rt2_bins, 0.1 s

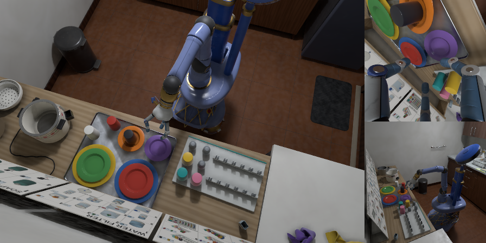R 566 -18 166, 60 -4 -80, -34 89 -31, 70, tips 0 -43 146, 37 22 146, -37 22 146. Base. Camera 851 232 1282, -32 -14 -94, -41 91 1

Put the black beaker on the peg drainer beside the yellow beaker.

0 128 112 127 128 127 114 128 128 128 128 128 128 128 128 128 128 128 128 128
